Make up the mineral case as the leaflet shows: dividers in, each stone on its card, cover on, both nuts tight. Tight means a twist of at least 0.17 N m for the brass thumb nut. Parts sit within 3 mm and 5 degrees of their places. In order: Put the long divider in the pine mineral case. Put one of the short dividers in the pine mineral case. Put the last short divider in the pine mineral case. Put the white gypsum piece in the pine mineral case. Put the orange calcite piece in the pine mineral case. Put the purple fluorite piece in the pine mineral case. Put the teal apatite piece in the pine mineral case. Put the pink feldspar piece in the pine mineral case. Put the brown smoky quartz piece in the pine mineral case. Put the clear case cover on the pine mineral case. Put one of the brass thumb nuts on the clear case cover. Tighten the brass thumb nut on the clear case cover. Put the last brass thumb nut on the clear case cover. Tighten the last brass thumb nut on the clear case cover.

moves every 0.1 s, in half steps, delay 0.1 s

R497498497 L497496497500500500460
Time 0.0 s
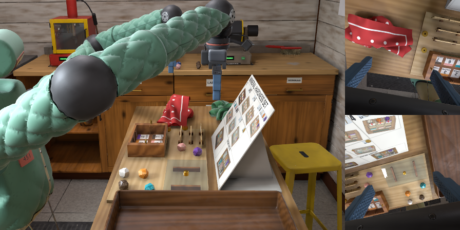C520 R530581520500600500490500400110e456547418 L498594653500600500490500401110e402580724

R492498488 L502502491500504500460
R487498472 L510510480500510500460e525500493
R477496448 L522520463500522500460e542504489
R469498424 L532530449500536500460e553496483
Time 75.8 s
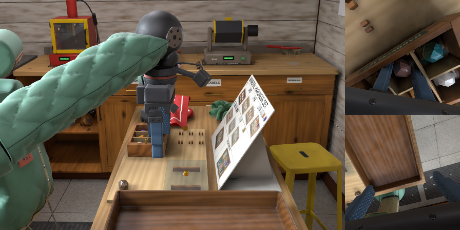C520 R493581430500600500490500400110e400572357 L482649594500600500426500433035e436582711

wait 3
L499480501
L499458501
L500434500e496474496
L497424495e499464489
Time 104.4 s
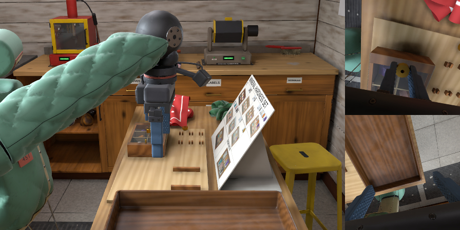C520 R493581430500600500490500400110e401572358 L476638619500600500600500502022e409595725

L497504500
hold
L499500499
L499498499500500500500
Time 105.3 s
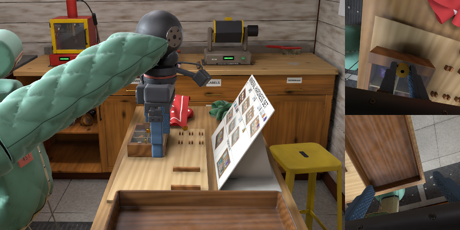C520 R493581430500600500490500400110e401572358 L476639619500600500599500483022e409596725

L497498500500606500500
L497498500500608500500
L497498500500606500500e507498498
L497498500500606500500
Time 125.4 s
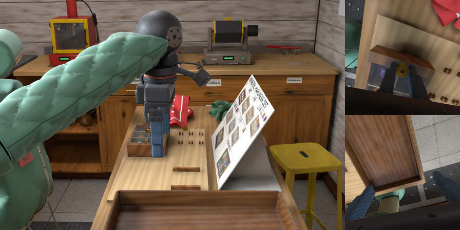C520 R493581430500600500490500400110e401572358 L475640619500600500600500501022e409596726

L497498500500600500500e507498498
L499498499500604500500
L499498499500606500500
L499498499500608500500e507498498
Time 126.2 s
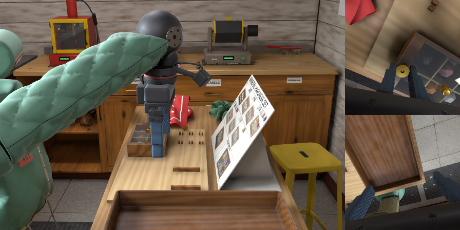C520 R493581430500600500490500400110e401572358 L475640619500600500504500400022e410597726

L499498499500608500500
L499498499500606500500e507496498
L499498499500606500500
L499498499500604500500
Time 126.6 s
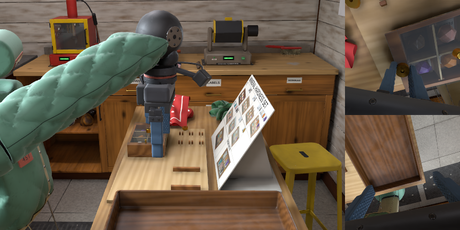C520 R493581430500600500490500400110e401572358 L475640619500600500431500428022e410597726

L499498499500608500500
L499498499500606500500e507496498
L499498499500606500500
L499498499500608500500
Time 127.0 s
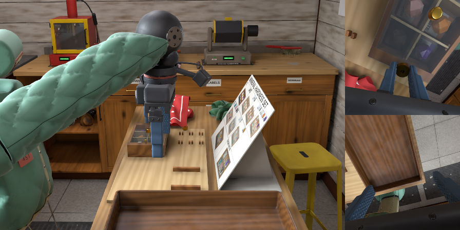C520 R493581430500600500490500400110e401571358 L475640619500600500400500500022e410598726

L499498499500608500500e507498498
L499498499500604500500
L499498499500608500500
L497498500500608500500e507502498
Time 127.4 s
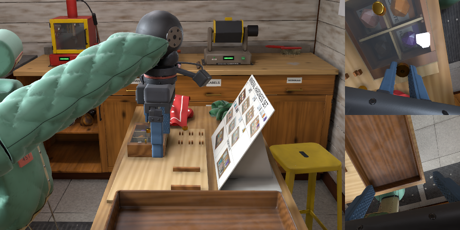C520 R493581430500600500490500400110e401572358 L475640619500600500431500572022e410599726

L497498500500606500500
L497498500500608500500e505494497
L499498499500606500500
L499498499500608500500
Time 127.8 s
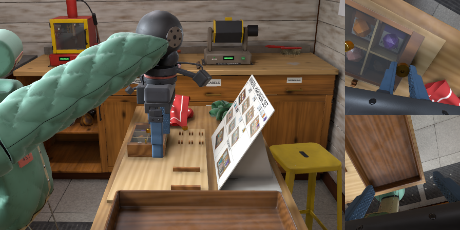C520 R493581430500600500490500400110e401572358 L475640619500600500505500600022e410599726

L497498500500606500500
L497498500500588500500
L497498500500544500500
hold
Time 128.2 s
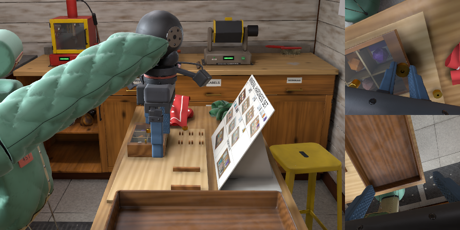C520 R493581430500600500490500400110e401572358 L475640619500600500566500575022e410601726

hold
L497498500500500500510
L497498500500500500509
hold
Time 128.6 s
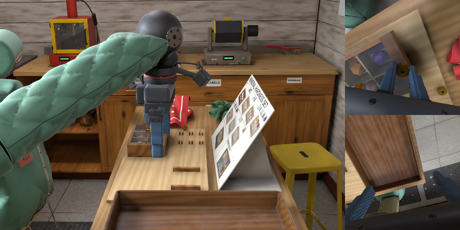C520 R493581430500600500490500400110e401572358 L475640619500600500568500574031e410601726

L499496499
L499496499500496500500
L499496499500460500500e505488497
L497498500500418500500
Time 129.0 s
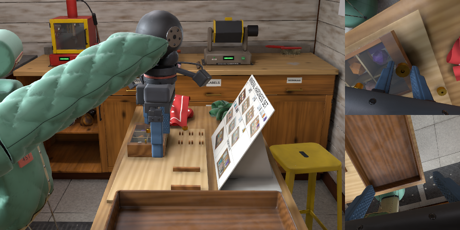C520 R493581430500600500490500400110e401572358 L475640619500600500558500581031e410600726

L497498500500396500500
L497498500500394500500e505492497
L499498499500394500500
L499496499500394500500
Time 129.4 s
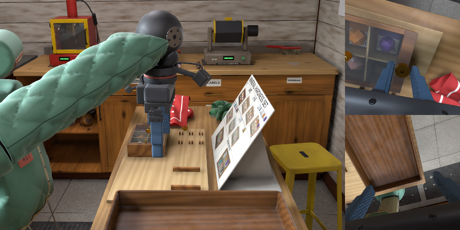C520 R493581430500600500490500400110e401572358 L475640619500600500484500599031e410599726

L499498499500392500500
L497496500500394500500e505492497
L497498500500394500500
L499496499500394500500
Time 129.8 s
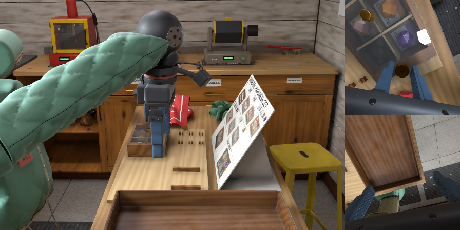C520 R493581430500600500490500400110e401572358 L475640619500600500417500556031e410599726

L499498499500392500500e507490495
L500498500500394500500
L497496500500394500500
L497498500500394500500
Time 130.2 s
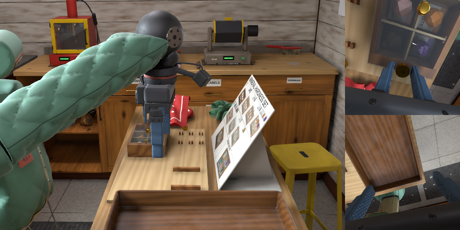C520 R493581430500600500490500400110e401572358 L476640619500600500402500480031e410598726

L497498500500392500500e507490495
L497496500500396500500
L497496500500394500500
L497498500500392500500e507490495
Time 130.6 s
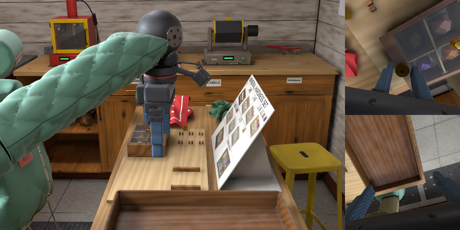C520 R493581430500600500490500400110e401572358 L475640619500600500447500415031e409598726

L499498499500394500500
L499496499500394500500
L497498500500392500500
L497498500500392500500e504492498
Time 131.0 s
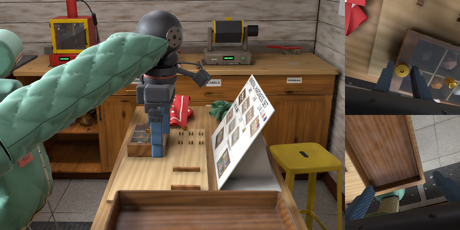C520 R493581430500600500490500400110e401572358 L475640619500600500525500403031e410597726

L497498500500394500500
L499496499499394499500
L499498499499394499500e504494498
L497498500500394500500
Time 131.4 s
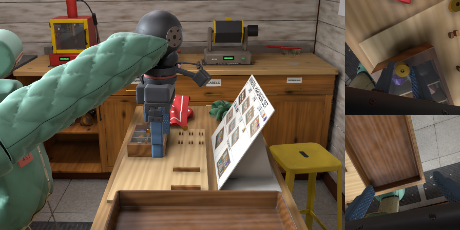C520 R493581430500600500490500400110e401572358 L475640619500600500587500450031e409597726

L497496500500392500485e505490497
L497498500500420500500
L500496500500466500500
L499498499500492500500
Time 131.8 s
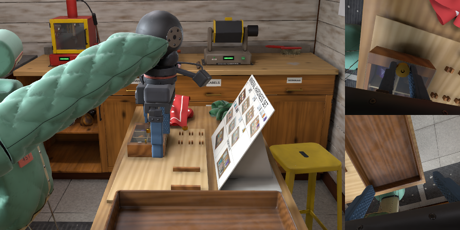C520 R493581430500600500490500400110e401572358 L475640619500600500600500504022e409596726

hold
L499498499500530500500
L499498499500572500493e507496498
L499498499500600500504
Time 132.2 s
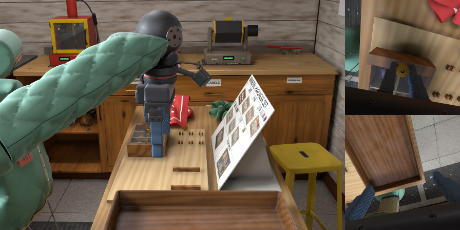C520 R493581430500600500490500400110e401572358 L475640619500600500598500480022e409596726

L499498499500608500500
L499498499500608500500e508498497
L499498499500608500500
L499498499500608500500
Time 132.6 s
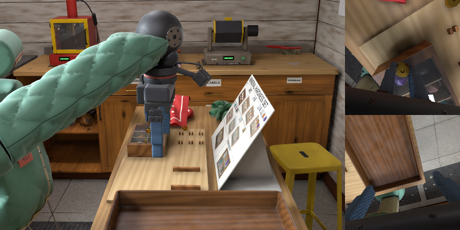C520 R493581430500600500490500400110e401572358 L475640619500600500554500416022e409597726

L499498499500608500500e507498498
L499498499500608500500
L499498499500608500500
L499498499500610500500e507496498
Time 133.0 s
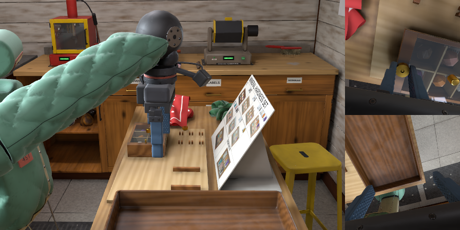C520 R493581430500600500490500400110e401572358 L475640619500600500476500403022e410598726

L499498499500608500500
L499498499500606500500
L499498499500610500500e508498497
L499498499500608500500
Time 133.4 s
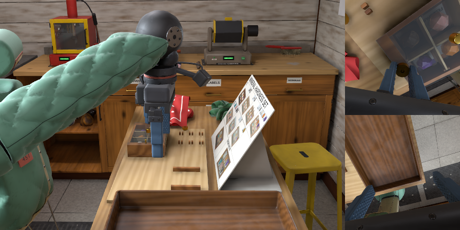C520 R493581430500600500490500400110e401572358 L475640619500600500413500450022e410598726

L499498499500608500500
L499498499500606500500e508498497
L499496499500604500500
L499496499500606500500
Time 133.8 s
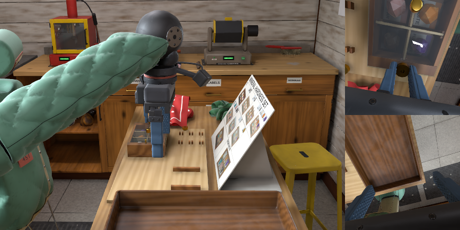C520 R493581430500600500490500400110e401572358 L475640619500600500404500527022e410599726

L499496499500610500500e508496497
L499496499500582500500
L499498499500538500490
L499498499500510500490
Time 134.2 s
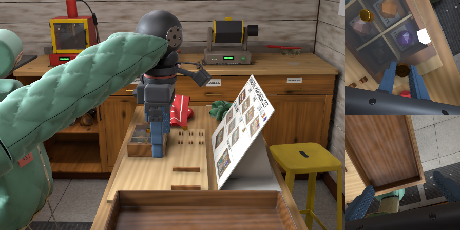C520 R493581430500600500490500400110e401572358 L475640619500600500434500575024e410599726

hold
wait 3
L499498499499500499510
hold
hold
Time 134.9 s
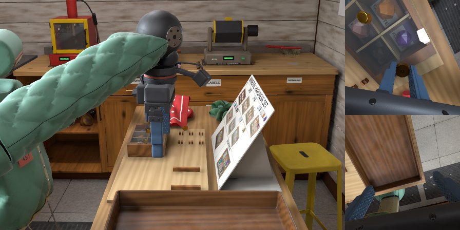C520 R493581430500600500490500400110e401572358 L475640619500600500434500575034e410599726

L497496500
hold
hold
L497496500
L497484500
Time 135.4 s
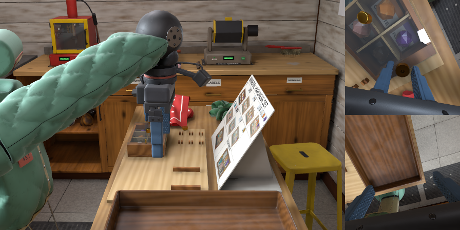C520 R493581430500600500490500400110e401572358 L475640619500600499434500575034e410599726

L500468500
L514450505500492500500
L533444511501484501500
L555462519501476501500
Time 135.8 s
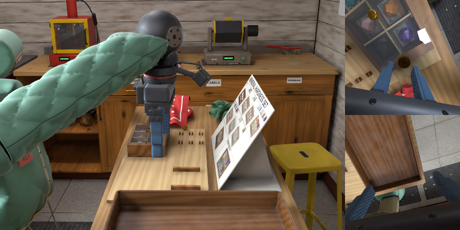C520 R493581430500600500490500400110e401572358 L479631620500600500430500571034e412596725

L575484527501468499508e528480487
L584496532501462499500e529480486
L584500532500460500500e532482485
L581508529500460500500e535488485
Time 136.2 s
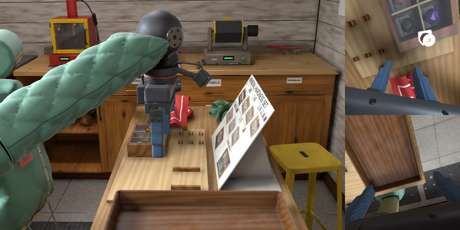C520 R493581430500600500490500400110e401572358 L497629626499600500413499550042e417593722

L575522527500464497500e532492485
L556544521500472497500e526502489
L536556513501482499500e519504493
L516552506501490499500
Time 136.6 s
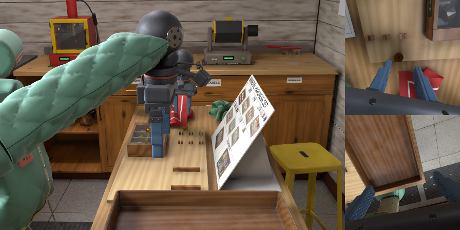C520 R493581430500600500490500400110e400572357 L510638631499600500405499531042e421593721

L503536503
L497518500
hold
hold
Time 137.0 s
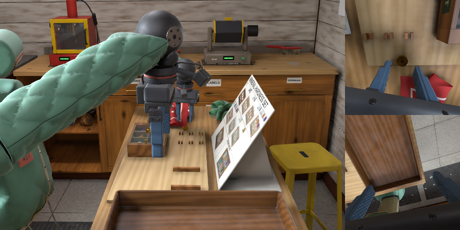C520 R493581430500600500490500400110e400572357 L510643631500600500404500529042e421594721

hold
L499508499
L499518499
L499528499
L499532499
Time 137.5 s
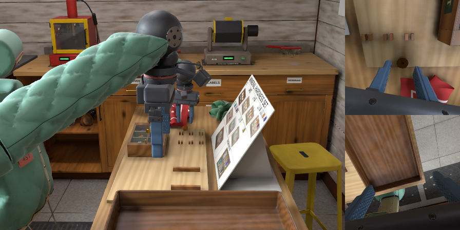C520 R493581430500600500490500400110e400572357 L510647631500600500404500529042e421595721

L499526501
L499518501
L499510499
hold
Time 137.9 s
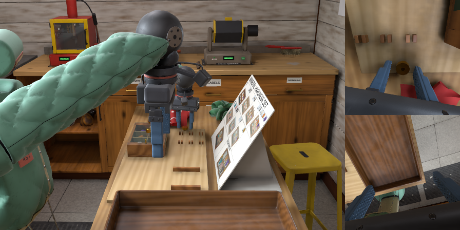C520 R493581430500600500490500400110e400572357 L510652631500600500404500529042e421597721

hold
L497498500500500500460
L497498500500500500460
L497498500500500500460
L499496499500500500466
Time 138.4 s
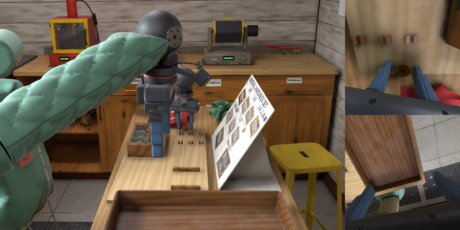C520 R493581430500600500490500400110e400572357 L510653631500600500404500529024e421597721

hold
hold
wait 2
L497480500
L497458500
